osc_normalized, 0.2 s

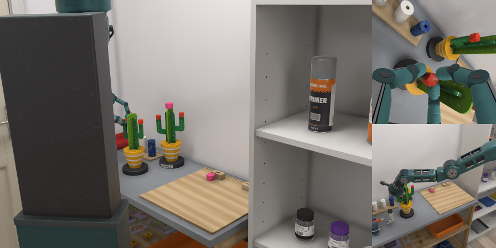R 711 109 216, 33 -59 -73, -53 -76 37, 20, tips 0 -22 152, 11 6 147, -18 11 152. Base. Camera -955 -390 724, 94 14 -30, 13 -99 -3

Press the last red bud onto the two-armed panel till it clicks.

[0.000, 0.000, 0.000, 0.000, 0.000, 0.000, 0.65, 0.000, 0.000, 0.000, 0.010, 0.007, 0.008, -0.009, 0.001, 0.000, 0.000, 0.000, 0.000]
